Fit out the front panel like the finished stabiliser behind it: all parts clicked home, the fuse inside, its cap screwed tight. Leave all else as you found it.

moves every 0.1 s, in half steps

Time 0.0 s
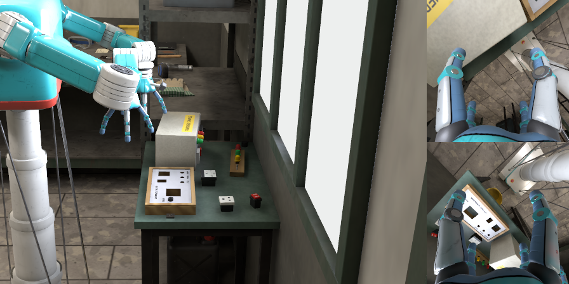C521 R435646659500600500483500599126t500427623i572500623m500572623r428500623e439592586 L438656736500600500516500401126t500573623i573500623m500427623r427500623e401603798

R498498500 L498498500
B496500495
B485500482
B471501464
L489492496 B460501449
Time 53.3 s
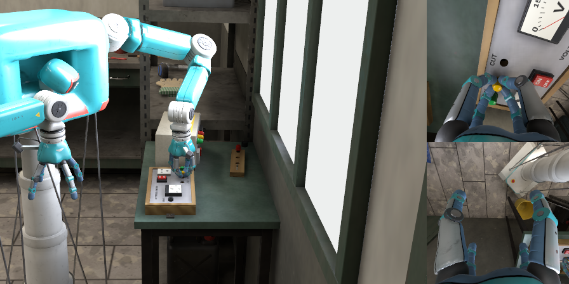C521 R401659583500600500565500576126t500427623i572500623m500572623r428500623e347606534 L475691682503600505455506411011t500510622i511500622m500486622r487500622e487602742

L498530500
hold
hold
L498518500t500489494i484500491m500517491r516500492
L498508500t500500501i499500500m500501500r501500500
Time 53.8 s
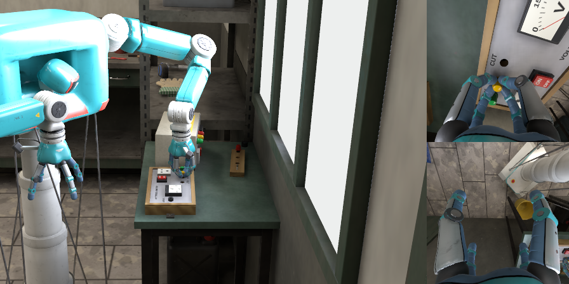C521 R401659583500600500565500576126t500427623i572500623m500572623r428500623e347606534 L475691682503600505455506411011t500511622i511500622m500486622r486500622e487603742

L498502500t500502500i501500500m500499500r499500500
L498492500t500500499
L498470500t500501499i501500499m500500499r499500499
L498444500t500502499i502500499m500499499r498500499
L498426498t500509500i508500500m500494500r493500500
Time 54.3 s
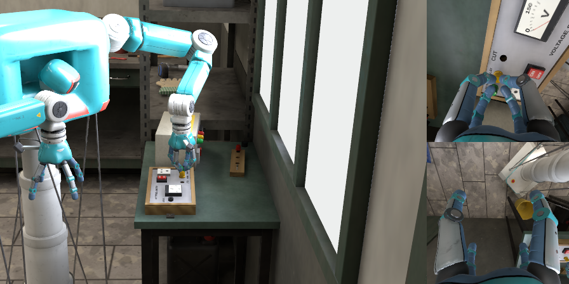C521 R402659583500600500565500576126t500427623i572500623m500572623r428500623e347606534 L475683682502600505455505411016t500513622i513500622m500484622r484500622e487599743

L502422498t500509501i508500501m500495501r495500501
L526438510m500496501r496500501
L552458523500504498500i504500501r498500501
L571474551498508498500m500499500
L577484575498510500500m500499500
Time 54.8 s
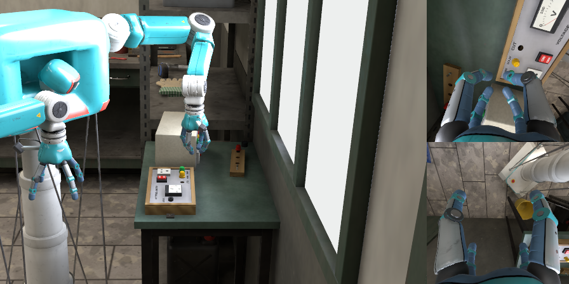C521 R402659583500600500565500576126t500427623i572500623m500572623r428500623e347606534 L487671690503600504451505413029t500521623i521500623m500479623r479500623e485585750

L575492589498510500500
L573498593498510498500
L571502597500512498500
L567506599500512498500
L563508601498510498500
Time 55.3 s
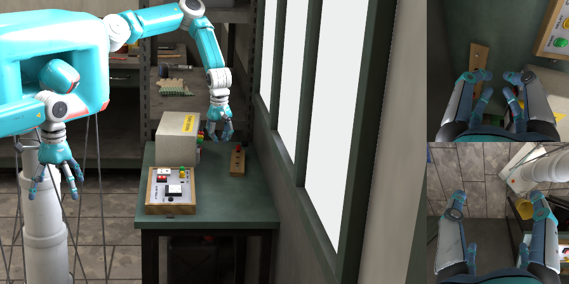C521 R402659583500600500565500576126t500427623i572500623m500572623r428500623e347606534 L505671713504600503444505417029t500521623i521500623m500479623r479500623e476573762

L559512601498510498500
L555516603500512498500
L551518603500512498500
L543522600500510498500
L533524592500510498500
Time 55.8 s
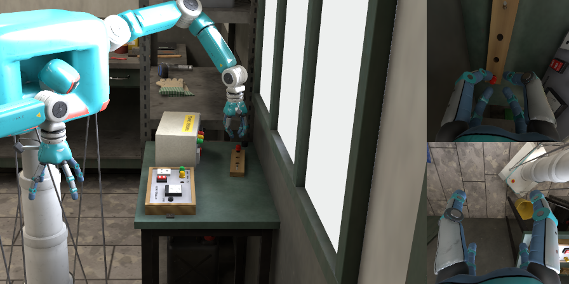C521 R402659583500600500565500576126t500427623i572500623m500572623r428500623e347606534 L521677743506600501436505423029t500521623i521500623m500479623r479500623e473571765

L517522568500508498500
L504516542
L500506518
L500500506
L500498500
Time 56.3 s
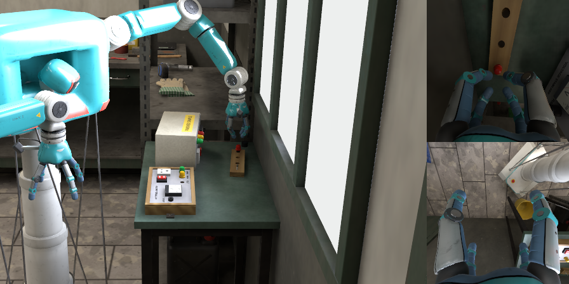C521 R402659583500600500565500576126t500427623i572500623m500572623r428500623e347606534 L523680751507600501434505425029t500521623i521500623m500479623r479500623e473573766

hold
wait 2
L500512498500502494500
L500528496500502490500e510512492
L500538498500500494500e512520490
L502538498500500496500
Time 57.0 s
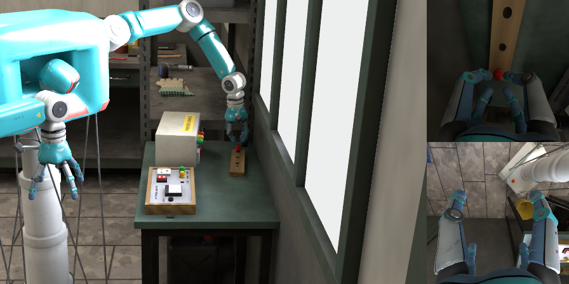C521 R402659583500600500565500576126t500427623i572500623m500572623r428500623e347606534 L524686750511599500434508426029t500521623i521500623m500479623r479500623e474576765

L500536502
L502526502t500496500i496500500m500504500r503500500
L502512500t500488500i489500500m500512500r511500500
L500502500i488500500r511500500
Lt500497499i496500498m500505498r504500498
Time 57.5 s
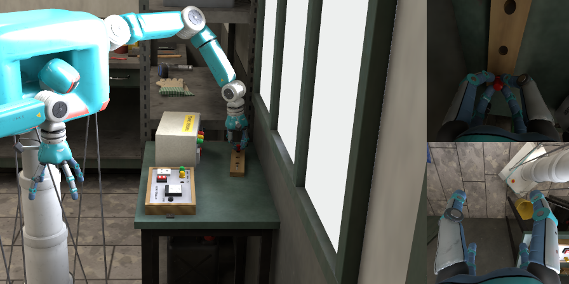C521 R402659583500600500565500576126t500427623i572500623m500572623r428500623e347606534 L524692750512599500434508426015t500513624i515500624m500485624r485500624e476581764

L498498502t500492494i486500492m500515491r514500492
Lt500484489i477500484m500525482r524500483
L500494500t500479487i473500481m500529479r529500480
L500476498t500481488
L502456490i475500483
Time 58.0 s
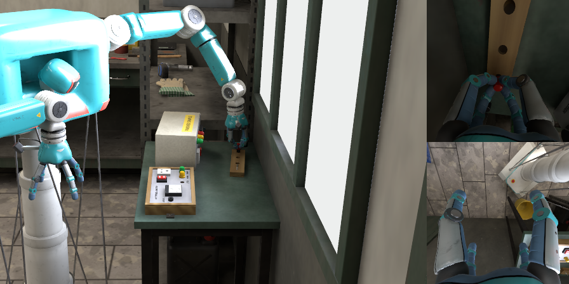C521 R402659583500600500565500576126t500427623i572500623m500572623r428500623e347606534 L524691750512599501434508426011t500512622i511500621m500487622r486500622e475580764

L496452462
L485458430
L469468404
L457478392
L447484391
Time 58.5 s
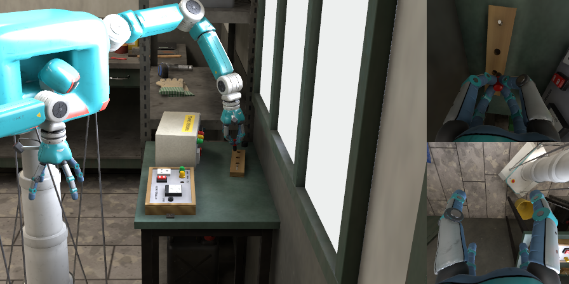C521 R402659583500600500565500576126t500427623i572500623m500572623r428500623e347606534 L518681730512599501433509426011t500511622i511500621m500487622r486500622e475574763

L441486393
L439488395
L435494395
L433496395
L431496399
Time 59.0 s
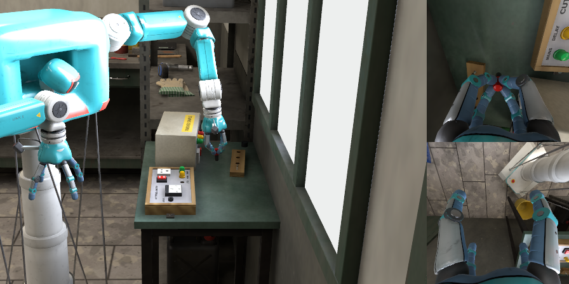C521 R402659583500600500565500576126t500427623i572500623m500572623r428500623e347606534 L501679701512599501433509426011t500511622i511500621m500487622r486500622e481581757

L429496401e533546446
L427500403
L425504411
L427506425
L441506455i476500484m499529480
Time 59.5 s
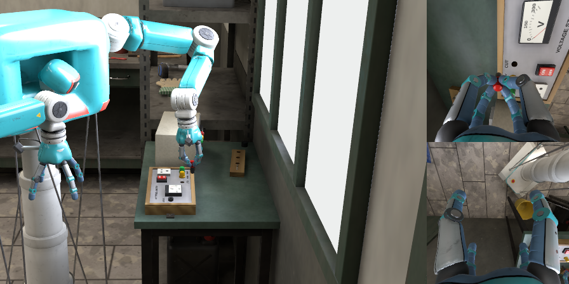C521 R402659583500600500565500576126t500427623i572500623m500572623r428500623e347606534 L481679676512599501434509426011t500511622i511500621m500487622r486500622e489596740

L458506482m499529480
L478504496m499529480
Lm499529480
L498498500m499529479r528500480
Lm498529479
Lm498529479
Lm498529479
Lm498529479
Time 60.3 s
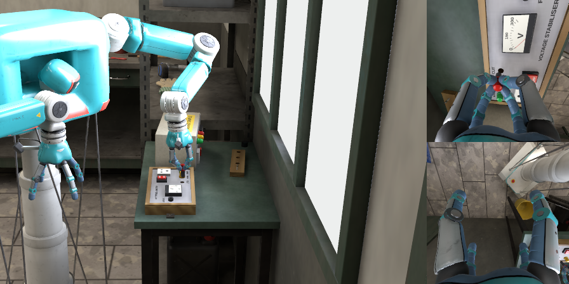C521 R402659583500600500565500576126t500427623i572500623m500572623r428500623e347606534 L475680673512599501434509426011t500511622i511500621m500487622r486500622e489600737

Lm498529479
L500500502m498529479
L498508502500500506500m498529479
L498518502500498512500m498529479
L500524502500498510500m498529479
L498524502t499482488m498529479
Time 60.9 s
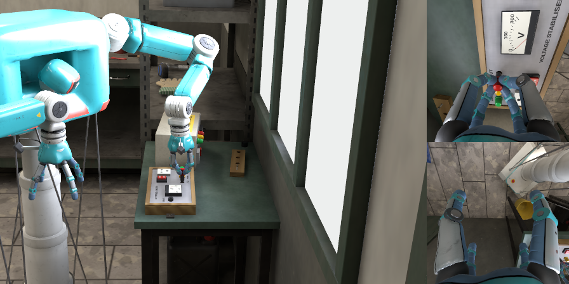C521 R402659583500600500565500576126t500427623i572500623m500572623r428500623e347606534 L475685673506600501434505425011t500511622i511500621m500487622r486500622e489602737

L498520502t499482488m498529479
L500518502t499482488m498529479
L498510500t499482488m498529479
Lt499482488i477500484m498529479
Lt499482488m498529479
Lt499482488m497529478
L498500500t499482488m497529479
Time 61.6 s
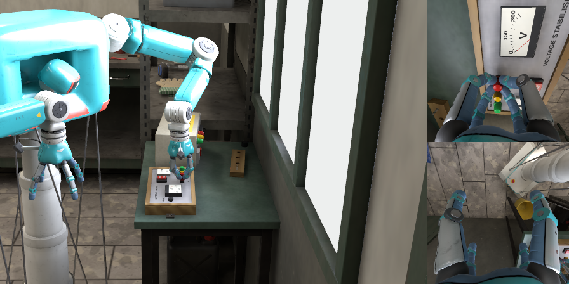C521 R402659583500600500565500576126t500427623i572500623m500572623r428500623e347606534 L475689673506600501434505425011t500511622i511500621m500487622r486500622e488604736

L498510500t499482488m497529479
L498522502t499482488m497529479
L498526502t499482488m497529479
L498526502i474500481r528500481
L498528502
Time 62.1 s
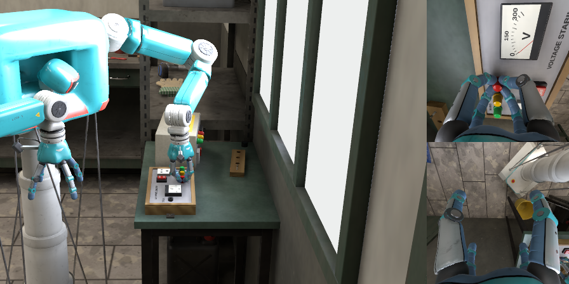C521 R401659583500600500565500576126t500427623i572500623m500572623r428500623e347606534 L475691673507600501434505425011t500511621i511500621m500487622r486500621e488606736

hold
hold
L498518502t500490495i486500492m500516492r515500493
L498508502t500500501i499500500m500501500r501500500
L498502502t500502500i501500500m500499500r499500500
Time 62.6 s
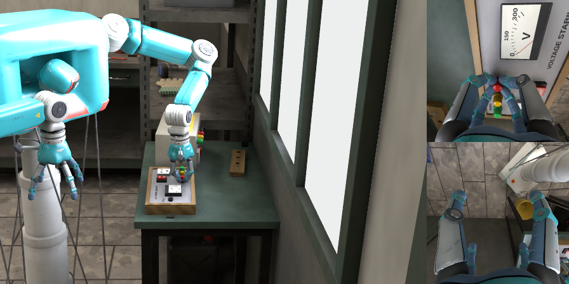C521 R401659583500600500565500576126t500427623i572500623m500572623r428500623e347606534 L475691673506600501434505425012t500512622i512500621m500486622r486500621e488606736

L498494502t500500499m500501500r500500499
L498472504i499500499r501500499
L502452504m500502499
L518450516
L538458534t500502501i502500501m500499500r501500501e500444532
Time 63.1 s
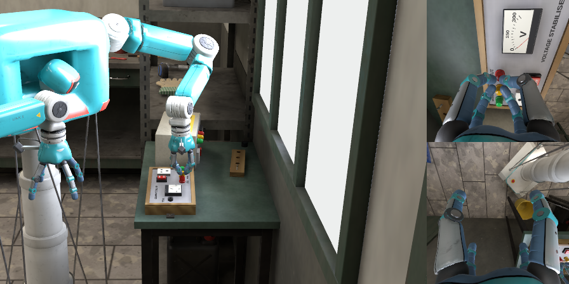C521 R402659583500600500565500576126t500427623i572500623m500572623r428500623e347606534 L477684675506600501434505425012t500512621i512500621m500487622r486500621e488600739

L563468553500500502500t500503502m500498501r499500502
L579478567500500504500i503500502
L585488573500500504500t500502501i503500501m500498501
L587492573498500504500i502500501r499500501
L589496573t500501500
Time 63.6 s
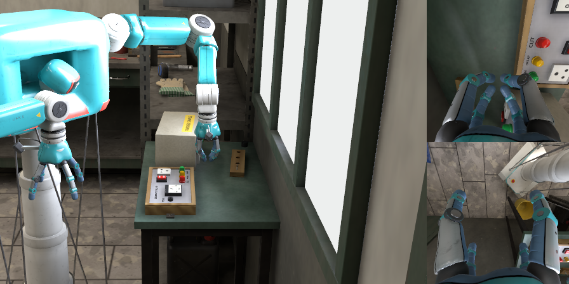C521 R402659583500600500565500576126t500427623i572500623m500572623r428500623e347606534 L498679692503600500434502425017t500515623i515500623m500485623r484500623e484585751

L587500573500500502500
L581506569500500504500
L571508561
L551508543500500502500
L530506528
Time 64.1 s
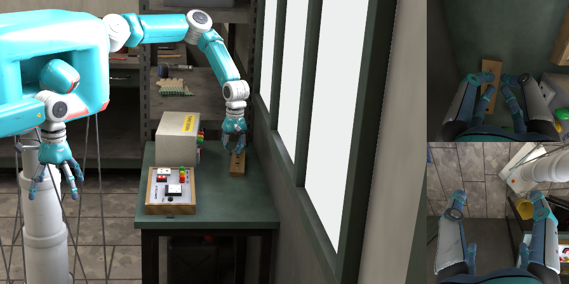C521 R402659583500600500565500576126t500427623i572500623m500572623r428500623e347606534 L518681709500600500434500425018t500516623i516500623m500484623r484500623e482584755

L514504512
hold
L498498500
hold
hold
L504514498
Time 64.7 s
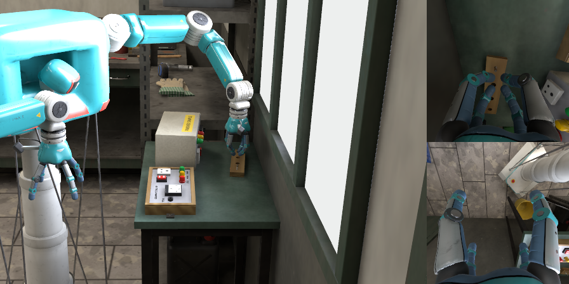C521 R402659583500600500565500576126t500427623i572500623m500572623r428500623e347606534 L520682710500600500434500425018t500516623i516500623m500484623r484500623e483584754

L508530494
L506538496
L502538498
L498532500
L498524502t500496500i496500500m500504500r505500500
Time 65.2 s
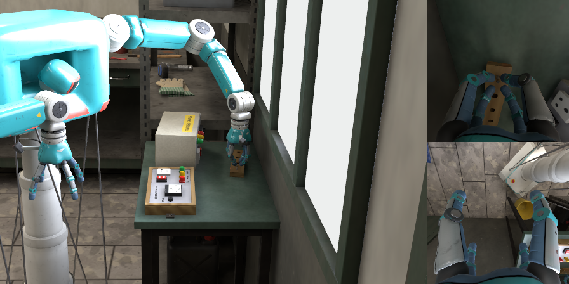C521 R402659583500600500565500576126t500427623i572500623m500572623r428500623e347606534 L522691709500600500434500425018t500516623i516500623m500484623r484500623e484592751

L498512502i495500500m500505500
Lt500496500i495500500m500505500r506500500
Lt500496501i495500500m500506500r506500500
Lt500496501i495500500m500505500r506500500
Lt500495500i494500500m500506500r506500500
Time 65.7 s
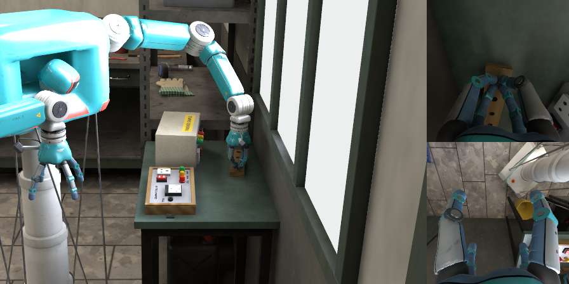C521 R402659583500600500565500576126t500427623i572500623m500572623r428500623e347606534 L521693709500600500434500425006t500510624i510500624m500490624r491500624e484593750

Lt500494499i494500499m500506499r506500499
Lt500498498i497500498m500503498r504500498
Lt500494496i491500494m500509494r510500494
Lt500490493i485500490m500515490r516500489
L500494500t500488493i482500489m500517489r518500488
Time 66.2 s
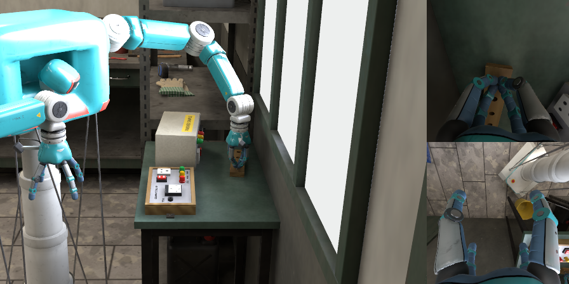C521 R402659583500600500565500576126t500427623i572500623m500572623r428500623e347606534 L522693709500600500434500425001t500508623i508500623m500493623r493500624e484593750

L498474500
L494454494
L480448474
L461452450
L445464429e508484488
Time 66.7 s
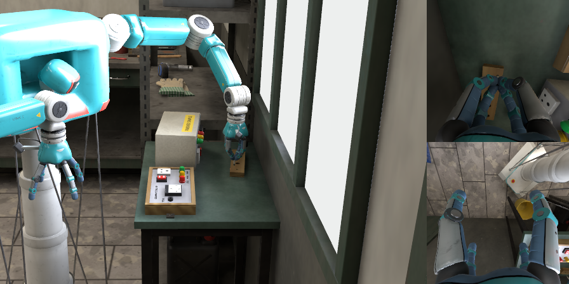C521 R402659583500600500565500576126t500427623i572500623m500572623r428500623e347606534 L518684705500600500434500425001t500507623i508500623m500493623r493500623e484587752

L435474415e516500472
L429482409e518514466
L427488409e520524458
L427492407e521530448
L427494407
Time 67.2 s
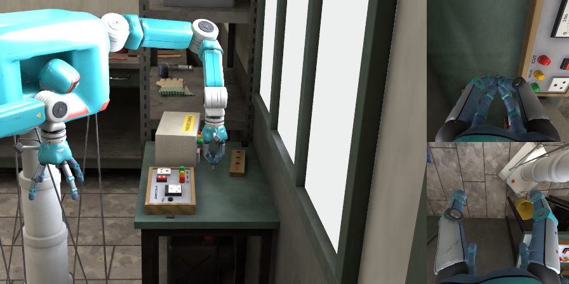C521 R402659583500600500565500576126t500427623i572500623m500572623r428500623e347606534 L498679679500600500434500425001t500507623i508500623m500493623r493500623e489591742

L429496407
L429498407
L429502409
L429506409
L433510415
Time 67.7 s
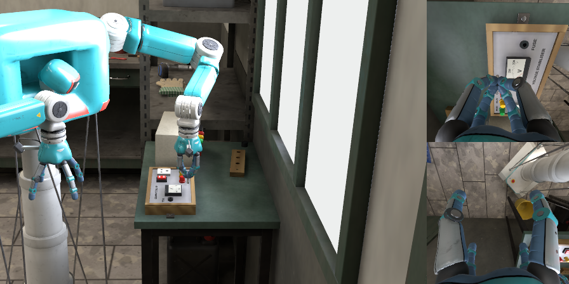C521 R402659583500600500565500576126t500427623i572500623m500572623r428500623e347606534 L478680653500600500434500425001t500507623i508500623m500493623r493500623e492602720

L439512425
L455514447
L476514470
L490508488
hold
